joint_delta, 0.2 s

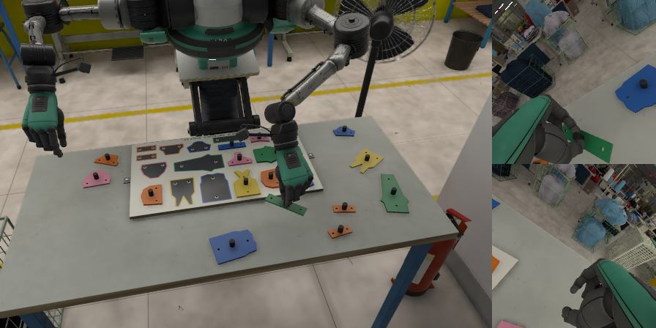R joints 107 101 -92 116 77 -60 23, 465 -449 174, 0 0 -100, 100 -8 0, 13, tips 15 27 125, 15 66 125, 7 44 74, -10 40 66, -21 39 60. L joints 100 28 -104 84 53 -64 78, 642 88 63, 1 1 -100, -99 -15 -1, 2, tips 15 -33 124, 16 -56 126, 6 -44 64, -9 -41 57, -21 -41 52. Torso joints 198. Base. Camera 1261 -135 783, -72 14 -68, 19 98 0

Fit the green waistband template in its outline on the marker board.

R500500500501499500501500t500500500i500500500m500500500r500500500l501500499 L508575490615509580383498t501489497i502510497m500500499r499499500l500499499 B500500500
